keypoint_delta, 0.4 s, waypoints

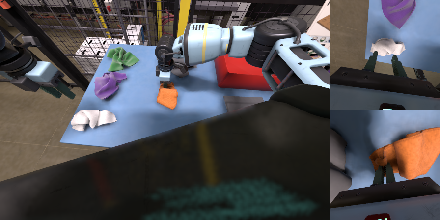R 3 470 391, 0 100 0, -8 0 -100, 8. L -349 315 220, 1 100 0, 100 -1 -9, 40. Base. Head -17 63. Camera 488, 0 89 45, 100 0 0

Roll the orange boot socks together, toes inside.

R501454487498498514501501525 L500500500 B500500500
